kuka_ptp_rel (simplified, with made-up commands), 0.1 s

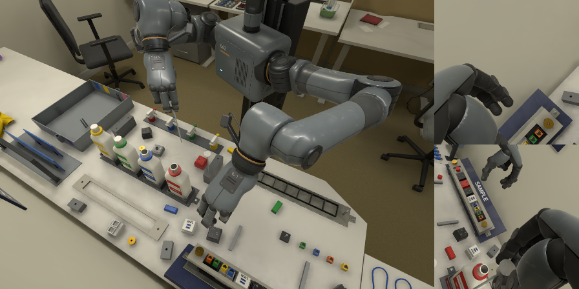R joints 90 27 -42 100 79 -87 29, 488 148 390, 1 2 -100, 50 86 2, 12, tips 16 32 123, 25 61 125, 6 60 125, -13 42 60. L joints 76 109 -64 92 -82 66 -163, 549 437 319, 0 0 -100, -98 -19 0, 54, tips 17 -11 124, 27 -82 125, 6 -82 125, -13 -40 67. Torso joints 576. Base. Camera 668 582 794, -37 -48 -79, -79 62 0

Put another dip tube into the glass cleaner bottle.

R: PTP_REL {A1 0.62, A2 -0.02, A3 0.50, A4 -4.04, A5 0.59, A6 0.01, A7 -3.61}
R: GRIP(0.2)
L: GRIP(54.6)
